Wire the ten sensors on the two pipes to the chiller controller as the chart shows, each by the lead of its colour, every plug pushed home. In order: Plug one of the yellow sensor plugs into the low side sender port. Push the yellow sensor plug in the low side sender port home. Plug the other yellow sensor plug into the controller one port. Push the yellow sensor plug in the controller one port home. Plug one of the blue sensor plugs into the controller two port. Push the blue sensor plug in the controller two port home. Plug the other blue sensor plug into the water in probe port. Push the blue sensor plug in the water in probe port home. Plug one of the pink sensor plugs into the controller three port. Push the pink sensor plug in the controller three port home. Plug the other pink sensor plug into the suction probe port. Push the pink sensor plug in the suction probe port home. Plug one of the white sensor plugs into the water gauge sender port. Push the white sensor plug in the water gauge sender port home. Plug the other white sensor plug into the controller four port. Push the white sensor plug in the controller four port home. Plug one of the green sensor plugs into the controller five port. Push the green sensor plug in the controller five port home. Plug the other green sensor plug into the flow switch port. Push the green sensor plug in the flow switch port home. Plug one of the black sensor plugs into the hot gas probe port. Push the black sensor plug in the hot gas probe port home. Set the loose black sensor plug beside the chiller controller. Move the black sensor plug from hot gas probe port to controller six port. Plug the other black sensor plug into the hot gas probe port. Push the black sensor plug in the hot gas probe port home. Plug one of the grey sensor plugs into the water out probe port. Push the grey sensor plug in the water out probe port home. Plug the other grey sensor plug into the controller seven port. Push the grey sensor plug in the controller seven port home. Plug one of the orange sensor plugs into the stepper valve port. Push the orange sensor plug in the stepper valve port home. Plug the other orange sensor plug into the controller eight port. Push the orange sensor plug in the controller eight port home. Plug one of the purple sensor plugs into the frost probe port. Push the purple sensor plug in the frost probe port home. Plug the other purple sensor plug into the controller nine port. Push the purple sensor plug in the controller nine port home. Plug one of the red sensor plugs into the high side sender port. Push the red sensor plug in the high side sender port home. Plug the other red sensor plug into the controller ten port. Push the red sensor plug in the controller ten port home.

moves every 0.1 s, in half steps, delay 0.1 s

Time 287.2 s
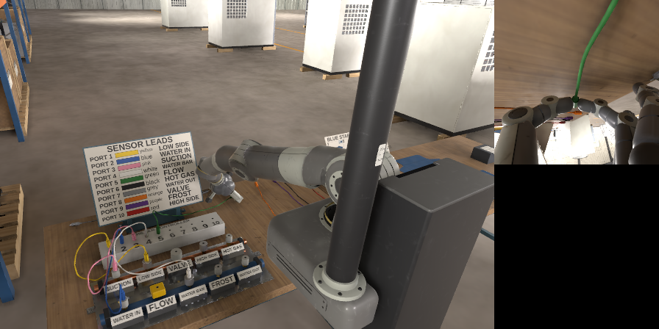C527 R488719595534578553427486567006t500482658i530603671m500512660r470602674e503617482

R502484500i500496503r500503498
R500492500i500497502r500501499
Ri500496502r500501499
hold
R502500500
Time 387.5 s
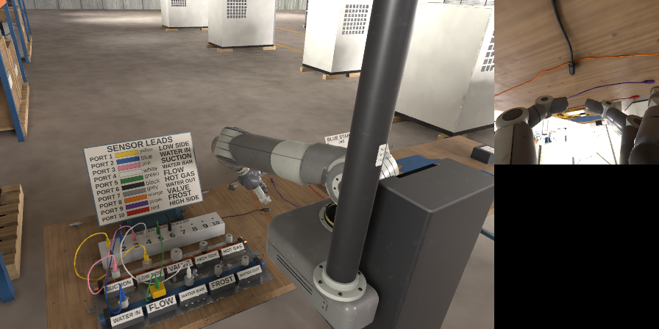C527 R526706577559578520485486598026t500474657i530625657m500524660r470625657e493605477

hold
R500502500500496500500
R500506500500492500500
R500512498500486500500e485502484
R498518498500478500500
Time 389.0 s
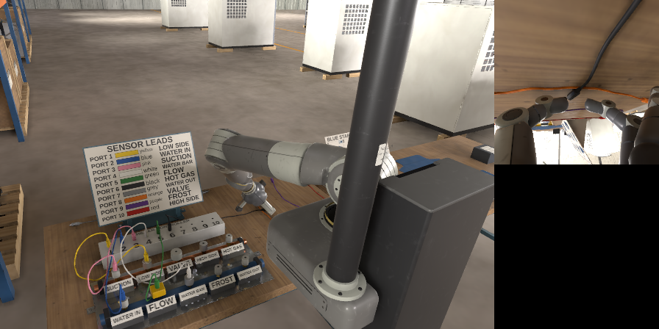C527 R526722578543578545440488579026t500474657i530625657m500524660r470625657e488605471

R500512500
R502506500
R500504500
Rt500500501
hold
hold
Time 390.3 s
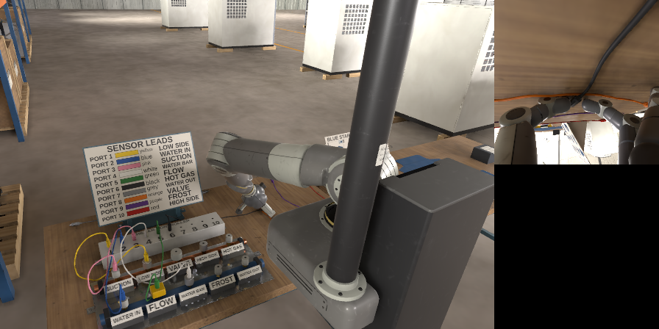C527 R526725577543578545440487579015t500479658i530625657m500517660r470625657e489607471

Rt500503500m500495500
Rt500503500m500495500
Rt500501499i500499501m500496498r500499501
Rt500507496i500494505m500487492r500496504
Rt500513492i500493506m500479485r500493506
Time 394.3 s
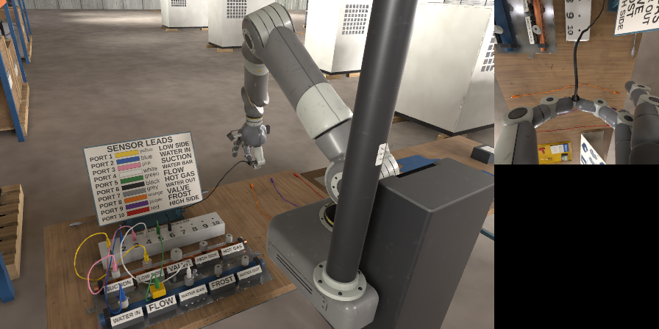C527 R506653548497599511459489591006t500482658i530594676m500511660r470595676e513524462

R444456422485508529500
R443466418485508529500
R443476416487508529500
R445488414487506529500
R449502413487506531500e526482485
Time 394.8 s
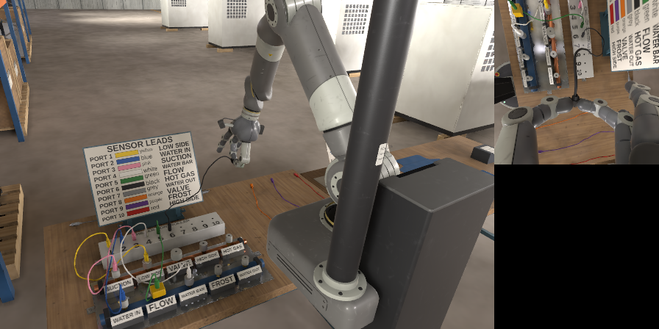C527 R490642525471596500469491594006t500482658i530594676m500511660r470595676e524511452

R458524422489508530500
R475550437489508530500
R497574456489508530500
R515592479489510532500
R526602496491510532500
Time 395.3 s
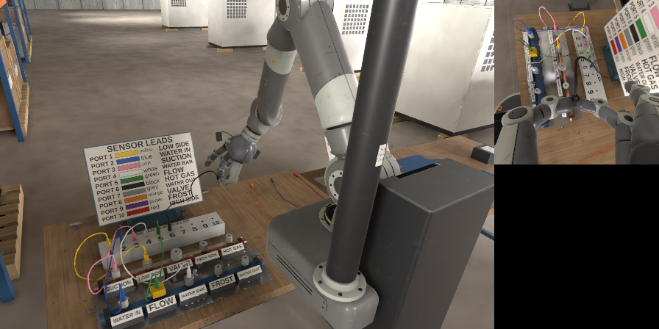C527 R481651506446584494477493597006t500482658i530594676m500511660r470595676e529511456

R531604505493508530500
R532602509495508527500e530608615
R526600510495508527500e532616604
R519594507495508521500e535612585
R511578506498506514500e529590560
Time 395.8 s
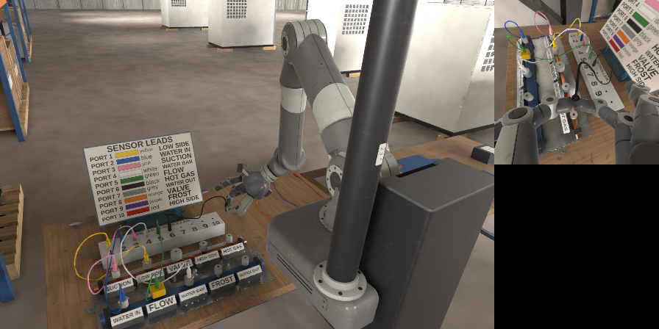C527 R487678507426566493486494599006t500482658i530594676m500511660r470595676e536537486

R507556503499504508500
R502534502
R500518502t500516489m500476484
Rt500513492i500498501m500481488r500497501
Rt500510494i500495502m500486492r500495502
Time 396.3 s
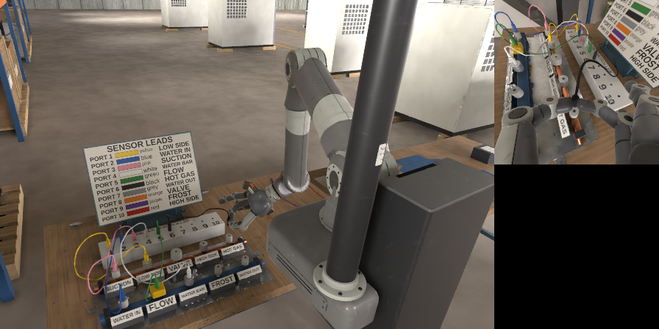C527 R489692508421561494489495599006t500482658i530594676m500511660r470595676e540552496

Rt500508495i500497501m500489494r500497502
Ri500500501r500500501
Ri500502499r500502499
hold
hold
R500506500500500502500
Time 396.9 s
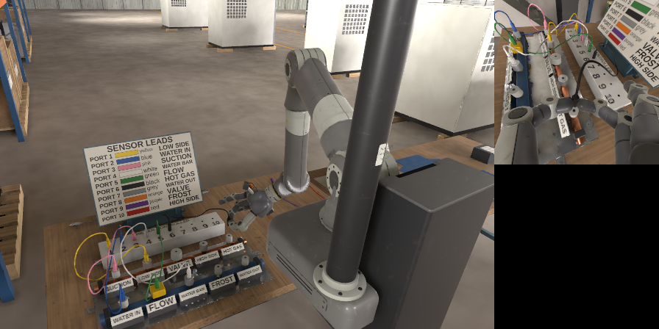C527 R489692508421561495489495599006t500482658i530592677m500511660r470593677e540552496

R500514500501500504500i500502500r500501500
R502522500499500504500
R502528500499500506500
R500530500
R500528500500500502500
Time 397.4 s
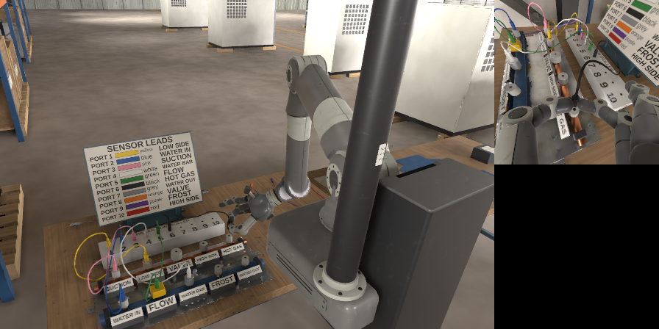C527 R489697508419558494489495599006t500482658i530595677m500511660r470594676e542559499

R500522502500500502500
R502518500
R502512500
R500512500
R500512500t500510494m500486492
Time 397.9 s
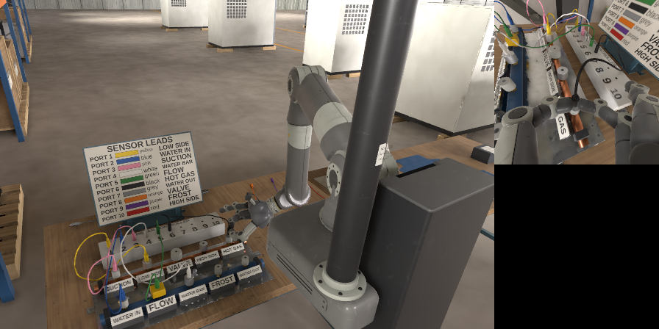C527 R489703508418557494489494599006t500482658i530595677m500512660r470594677e544566501

R502512500t500512493m500483490r500501500
R502512500t500513492m500480488
Rt500515491m500478486
Rt500516490m500476484
R500506498t500518489m500473482r500499500
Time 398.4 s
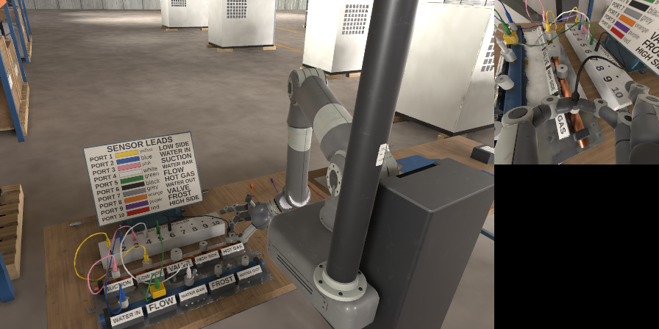C527 R489704508418557494489494599006t500482658i530595677m500512661r470595676e544567501

hold
hold
hold
hold
hold
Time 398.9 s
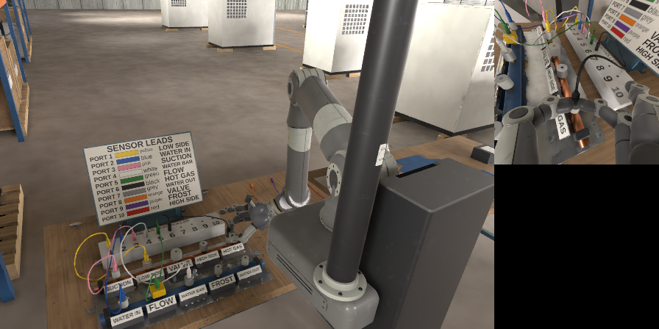C527 R489705508418557494489494599006t500483658i530595677m500512661r470594677e544567502

Rt500516489m500474482
Rt500508495m500486492
Rt500499500m500499500
Rt500498500m500502500
Rt500497500m500503500
Rt500495500m500505500
Rt500495500i500510495m500507500r500510495
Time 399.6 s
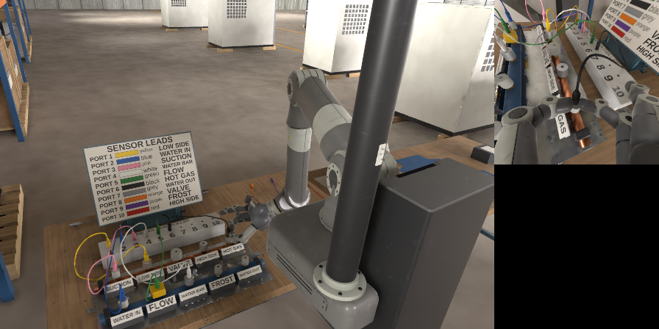C527 R489705508418557494489494599009t500481658i530595677m500514661r470594676e544567502

Rt500497500i500517491r500517491
Rt500499500i500517490m500503499r500517491
Ri500515490r500516489
Ri500511491r500515489
R498498500i500511491r500512491
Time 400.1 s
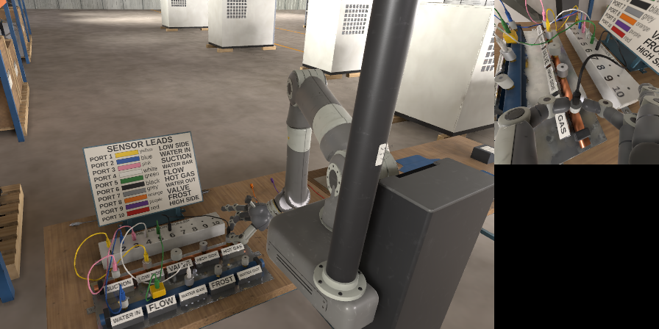C527 R489705508418557494489494599018t500478658i530614665m500519660r470614665e544567502

R496496501i500508493
R494494499r500502498
R491494497i500503498r500502498
R492494499
R494494499
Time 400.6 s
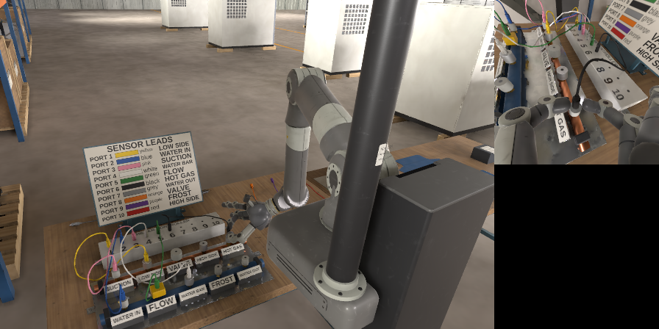C527 R487704508418557494489494599018t500478658i530625657m500519660r470622659e543566501

R496496499
hold
Rr500503497
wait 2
Rt500505500m500495500r500502498
hold
Rt500505500m500495500
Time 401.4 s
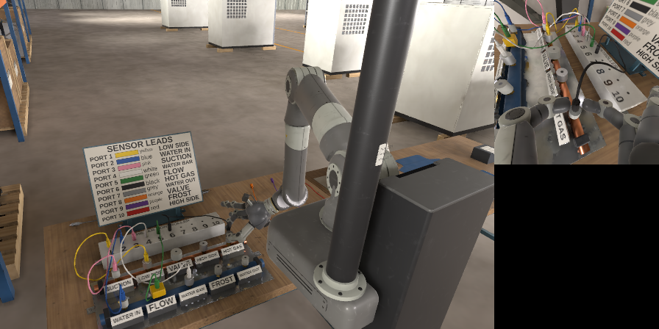C527 R487703507418557494489494599015t500480658i530625657m500517660r470622660e542566501

Rt500501500m500495500r500503497
Rt500502498i500499501m500494497r500502498
Rt500508494i500496504m500484490r500499500
R500500500t500515490i500492507m500477483r500496503
Rt500515491i500491507m500476484r500494505
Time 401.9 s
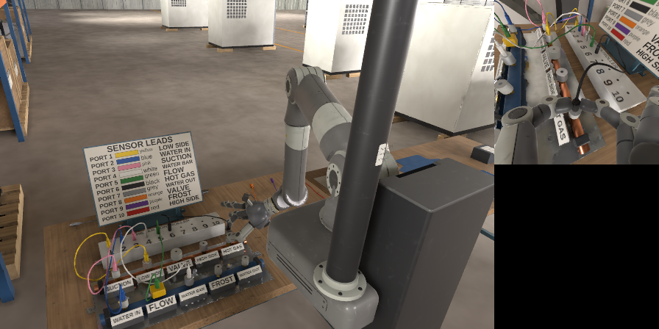C527 R487703508418557494489494599009t500482658i530624658m500514660r470620661e542566501

Rt500516491i500492507m500476485r500495504
R502502500t500515492i500492506r500496503
R502506500i500492505r500496502
R502512500i500492505r500497502
R502518500i500494504r500498501
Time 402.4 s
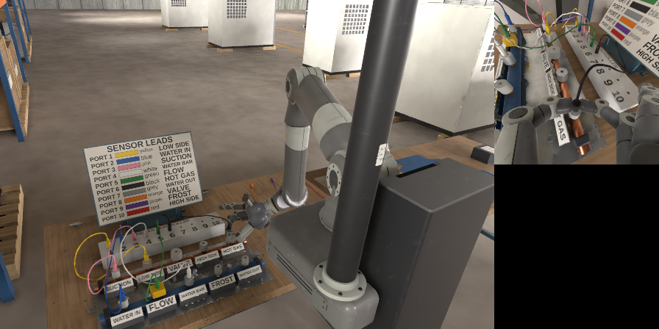C527 R487703507418557494489494599007t500483656i530611668m500513659r470610669e542566501

R502520502i500493504r500495503
R502518500
hold
Ri500497502r500496502
Ri500496502
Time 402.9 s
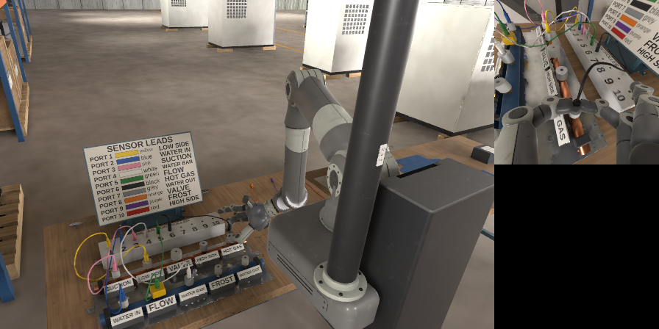C527 R487705508418557494489494599007t500483656i530601674m500514658r470604672e542568501

hold
R502512500i500499500r500497501
R502506500i500499500r500497501
R502502500
R502500500i500498501r500496502
R502498500
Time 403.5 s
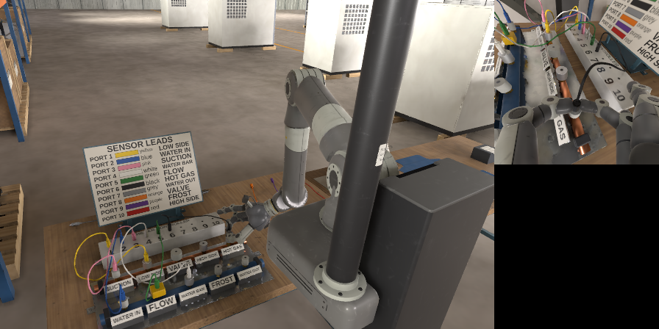C527 R487705508418557494489494599007t500483656i530597675m500514659r470598675e542567501

R502498500
hold
R502498500
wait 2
Rt500510494i500499500m500482489
Rt500503498i500499500m500494497
Rt500499500i500501500m500501500
Rt500498500i500501500m500502500
R500498500t500497500m500502500
Rt500496500i500501499m500504500r500502499
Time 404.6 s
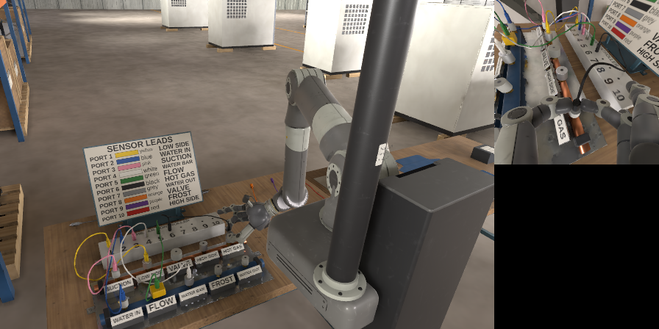C527 R487704508418557494489494599012t500481657i530596676m500516660r470595676e542567501

Rt500492500i500515492m500508500r500515492
Rt500494501i500517490m500506500r500517491
Rt500496501i500516490r500516490
Ri500508494r500513491
Ri500508494r500509493
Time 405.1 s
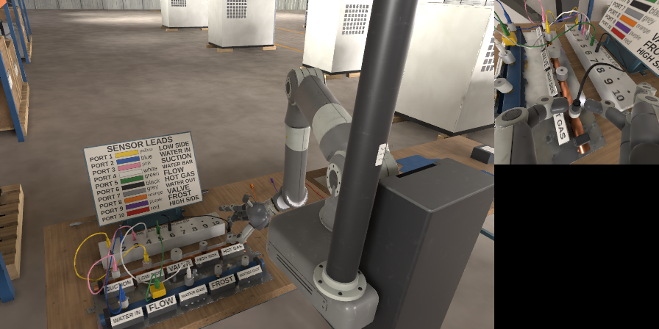C527 R487704508418557494489494599025t500475657i530610669m500523660r470611668e542567501

R504496499i500508494r500510492
R510488500i500512490
R519472503
R525454504i500505496r500503497
R527434505500500498500i500503498
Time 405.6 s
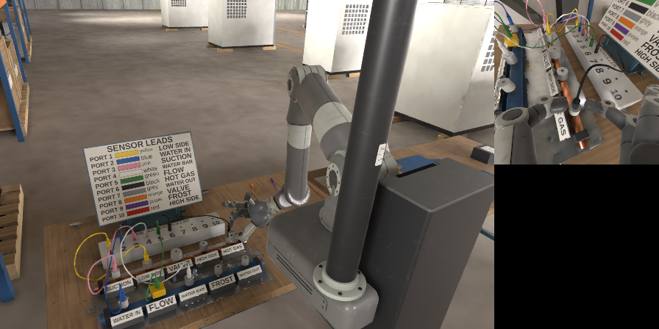C527 R489701508418557495489494599026t500474658i530622659m500523660r470623658e544563501

R524420508501498496500
R518414521502496489500r500503497e484410456
R511416539501494484500
R502430560502492477500
R500450581504490473500
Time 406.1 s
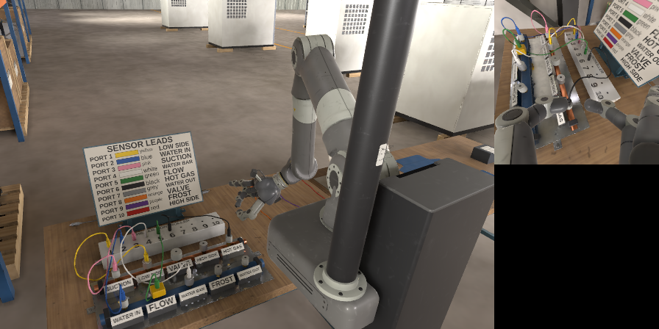C527 R495680513423563494487494599026t500474658i530624658m500523660r470622660e542541491

R498470598505490471500
R498486606507490468500
R496498606509490468500
R494508607509490470500e442542504
R493520605509490470500e441558510
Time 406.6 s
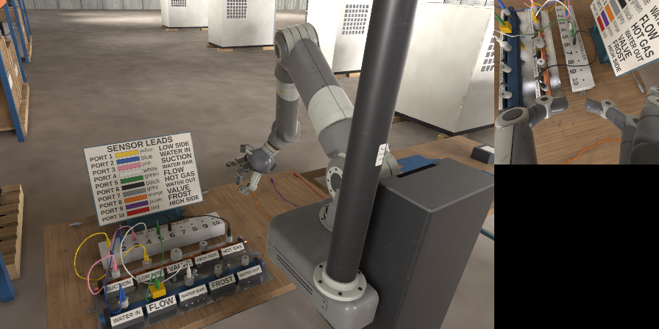C527 R496672539444582491476494597026t500474658i530624658m500523660r470622659e530538484

R495530600511492470500e447568513
R496544594513492469500
R494554586513492471500
R493566576513492471500
R495576566514492473500
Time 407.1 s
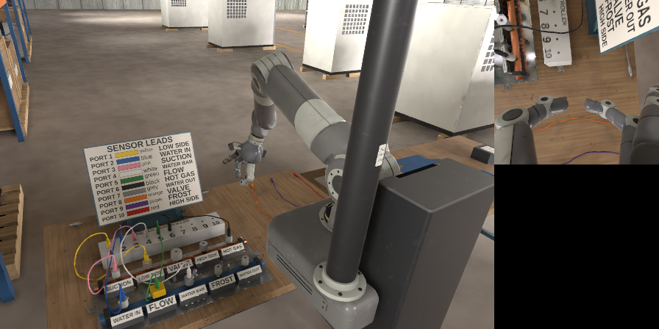C527 R496682566470595495466494594026t500474658i530624658m500523660r470622659e517559489

R495576552512492478500
R497564539511494484500
R498546525509496490500
R500528512
R501514504
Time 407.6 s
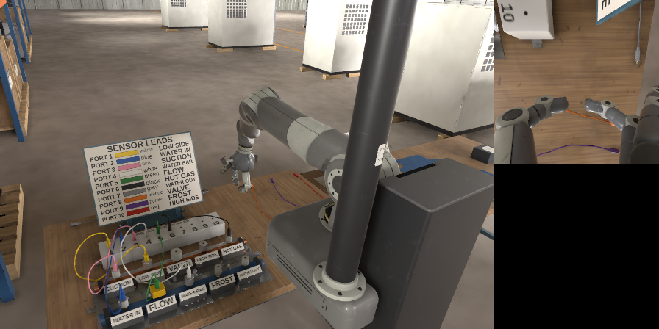C527 R495699579488599502459494591026t500474658i530624658m500523660r470622659e513582493

hold
hold
hold
hold
hold
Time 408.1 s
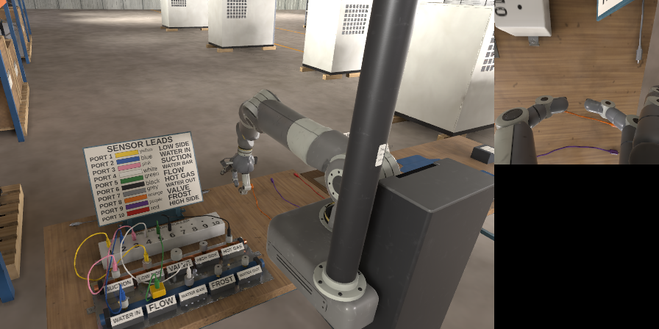C527 R495701580488599503459493591026t500474658i530624658m500523660r470622659e513584493

B504500500
B515500500
B530500500
R497506507 B543500500
B552500499
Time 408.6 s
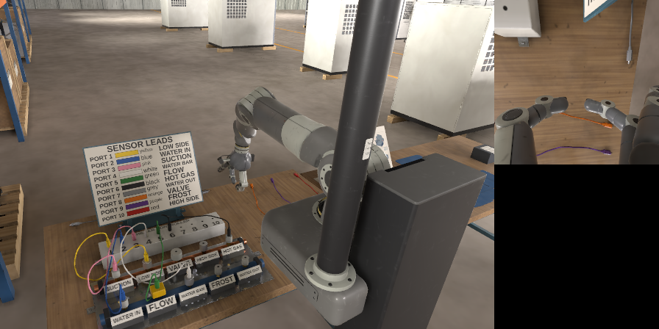C527 R490701588488599503459492591026t500474658i530624658m500523660r470622659e509583498

B556500499
B555500500
B549500500
B540500500
B527500500
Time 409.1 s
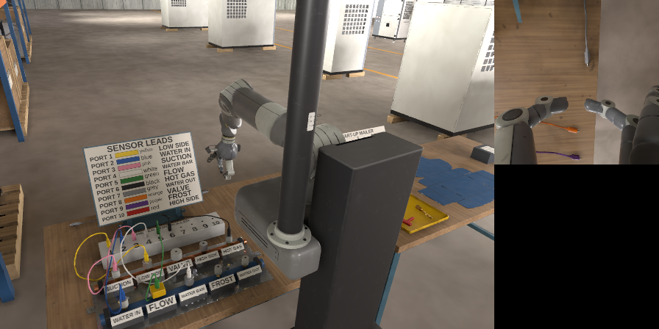C527 R474701615489599502459493591026t500474658i530624658m500523660r470622659e492584527

B513500500
hold
hold
hold
hold
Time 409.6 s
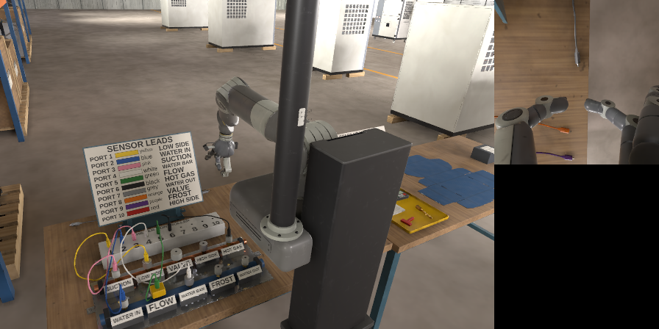C527 R473701617488599503459493591026t500474658i530624658m500523660r470622659e491584530

hold
hold
hold
hold
R493506497
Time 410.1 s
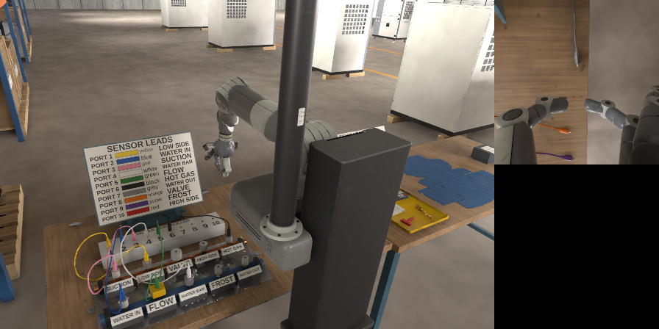C527 R473701617488599503459493591026t500474658i530624658m500523660r470622659e491584530

R485512494
R474524490500498500500
R463534486
R452542482500498500500
R446548479500498500500
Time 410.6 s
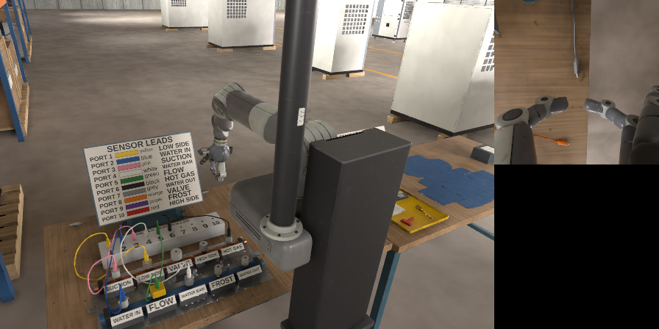C527 R466707615488599502458493591026t500474658i530624658m500523660r470622659e489588529

R448550480502496500500
R455550483
R467546487500498500500
R478540492
R489532496
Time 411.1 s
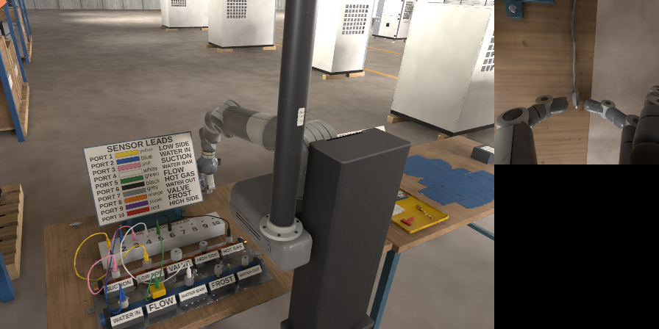C527 R454721610489599502456494589026t500474658i530624658m500523660r470622659e486602527

R498524498
R500516500
R500508502
hold
hold
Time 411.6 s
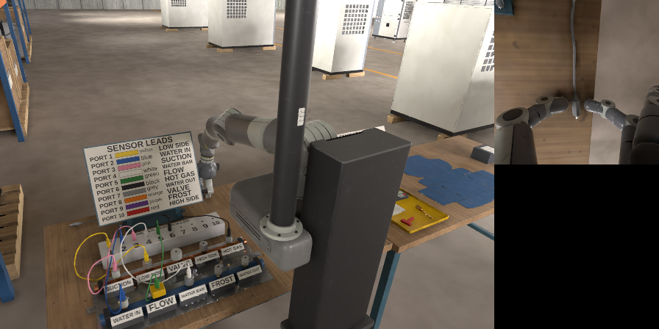C527 R453726610489599502456493589026t500474658i530624658m500523660r470622659e488609527

hold
hold
Rt500501500
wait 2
R500502500
hold
R500504500
hold
Rt500500501
hold
Rt500499501
hold
Rt500503501m500496500r500503497
Rt500504500m500495500
hold
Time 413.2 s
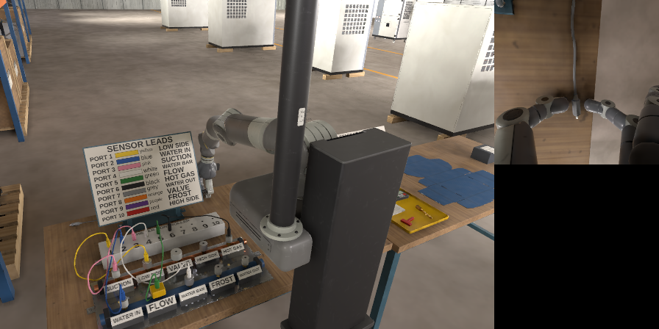C527 R453726610489599502456493589024t500475657i530624658m500522660r470622659e489609527

Rt500504500m500495500r500503497
Rm500495500
Rt500503501m500495500
Rt500503501m500495500
Rt500503500m500495500
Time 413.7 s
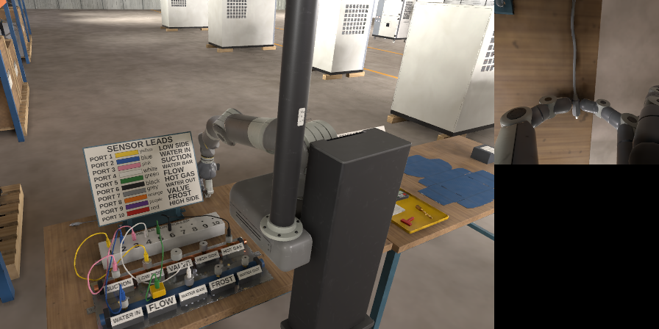C527 R453726610489599502456493589011t500480657i530624658m500514660r470621660e489609527

Rt500501499m500496498
Rt500507495i500498502m500486491r500500499
Rt500513492i500494505m500478484r500497503
Rt500515491i500490508m500477483r500494505
Rt500516492i500491507m500476485r500494505
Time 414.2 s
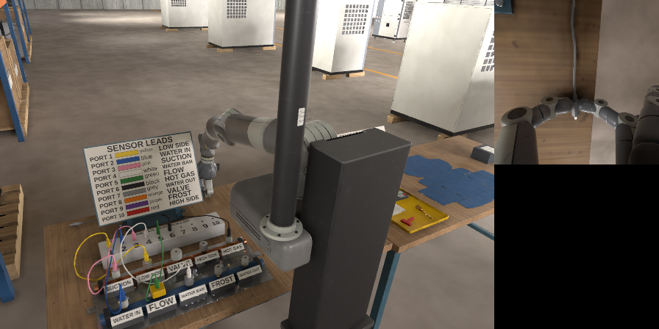C527 R453726610489599502456493589006t500482656i530622660m500511659r470618663e489609527

Ri500492506r500493505
Ri500492505r500494504
R500500500i500492505r500496503
R500498500i500493505r500495503
R500494500i500492504m500476484
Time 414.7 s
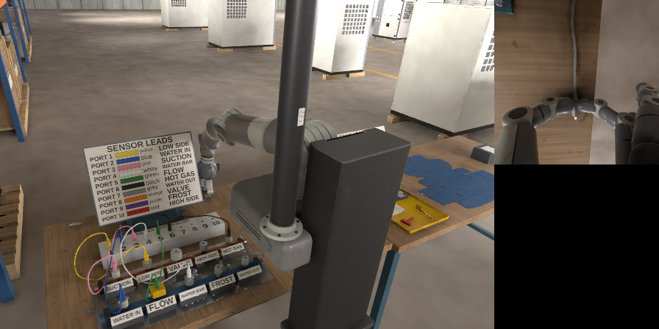C527 R453726610489599502456493589005t500483657i530608670m500511659r470610669e488609527

R500490500i500495503r500498501
R500488500i500499500r500497501
R500488500i500497501r500496502
R500490500
R500494500r500495503
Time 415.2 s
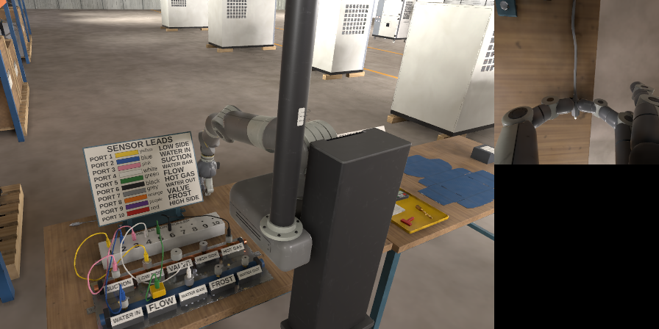C527 R453723610489599502456493589005t500483657i530600674m500511659r470603673e487606527

R500498500i500496502
R500498500
hold
hold
R506494501
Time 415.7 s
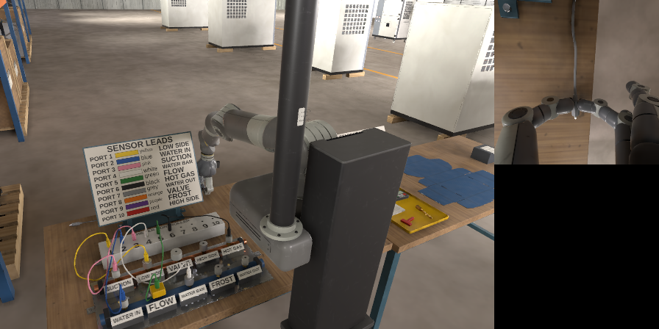C527 R453723610489599502456493589005t500483657i530596676m500511659r470598675e487605527

R515486504
R534480506500502500500
R553478511
R574480516500504500500
R589484519e525466516
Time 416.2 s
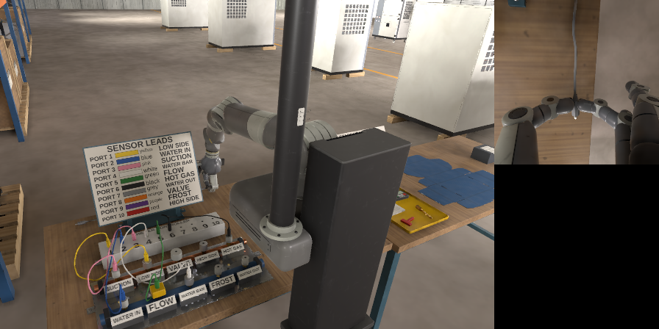C527 R460719611489599502456493590005t500483657i530596676m500511659r470598675e488598528

R595490520500504500500e528482520
R595496522500506500500e536488520
R593506521498506498500
R589514519498504498500
R571522514500504500500
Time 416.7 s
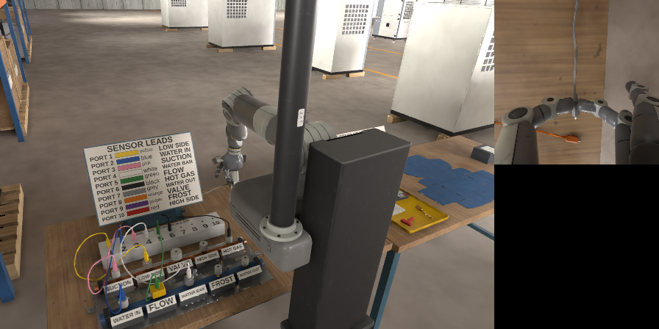C527 R486717617489599503461493592005t500483657i530595676m500511659r470598675e497593533

R550528510
R529528505
R514526502
R506518501
R502510500
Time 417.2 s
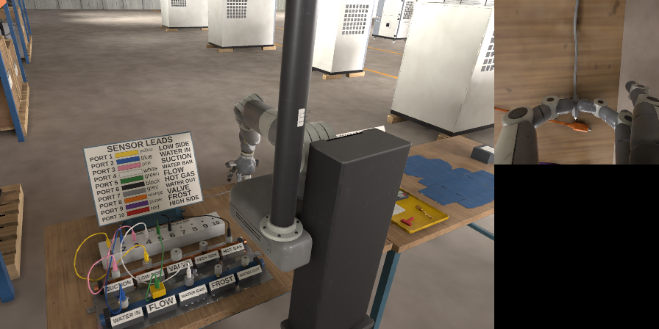C527 R499724620489599502462494592005t500483657i530595676m500511659r470598675e505599537

R500504500
hold
hold
Rt500511494i500499500m500481489
Rt500504498m500493497
Rt500499500i500501500m500501500
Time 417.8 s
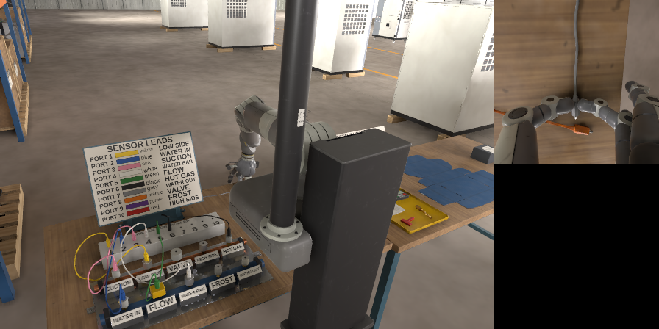C527 R499726620489599503462493592005t500483657i530595676m500511659r470599675e506601537

R500500500t500498500i500501500m500502500
Rt500497499m500502499
Rt500496499m500503499
Rt500491500i500514492m500510499r500513492
Rt500493501i500521487m500509500r500519488
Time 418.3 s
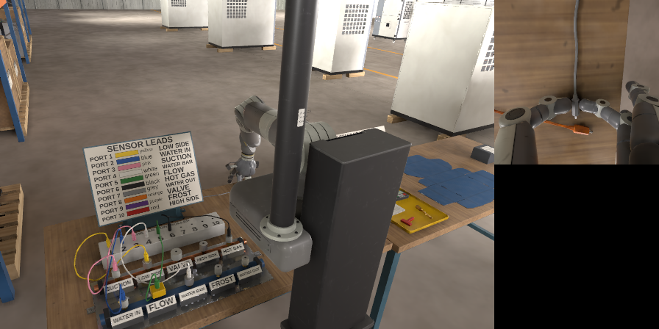C527 R499726620489599503462493592016t500478657i530598675m500517659r470600674e506601537

Rt500496501i500520487r500519487
Ri500516489r500512491
Rt500501501i500510492m500501501r500509493
R500498500503500495500i500507494
R500498500506502489500r500504496
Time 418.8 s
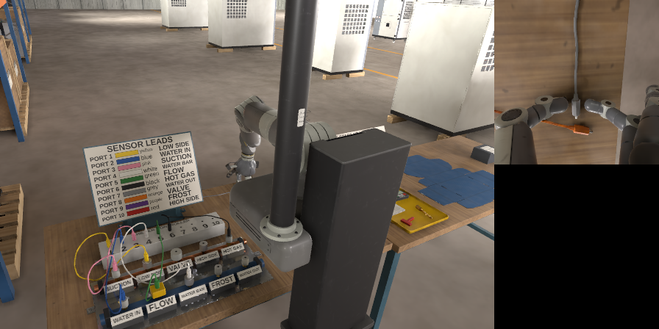C527 R499726620490599503463493592026t500474657i530622660m500524660r470622659e506601537

R498496498509502480500r500502498
R500494498512502474500i500501499r500504497
R498492500515502471500r500503497
R500494500517502469500
R500496498517504467500r500501499
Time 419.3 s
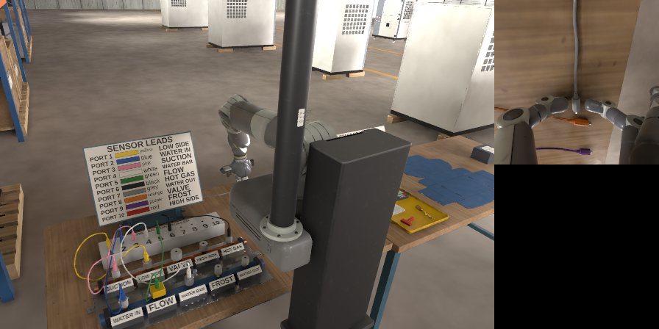C527 R499724620514598515463491592026t500475658i530624657m500524660r470624658e489599529

R498500498517504467500
R498502500517504467500
R500504500517502467500
R498506500515502469500
R498506498515504471500
